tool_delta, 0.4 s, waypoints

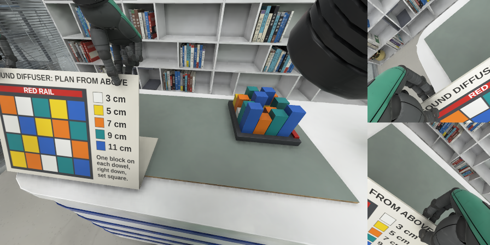R -149 125 299, -2 96 -26, 12 26 96, 9, tips 15 35 125, 24 58 126, 6 60 125, -10 40 66, -22 39 60. L -474 125 343, -3 97 -25, -13 -26 -96, 12, tips 15 -32 124, 23 -58 125, 6 -60 126, -10 -40 66, -22 -39 60. Base. Head 0 22. Camera 392, 0 66 75, 100 0 0

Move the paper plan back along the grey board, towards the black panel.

R500500503500501501491t500508500i499497499m500492500r499500499l500500500 L500500503500500500488t500494500i500507500m500509500r500500500l501500500 B500500500
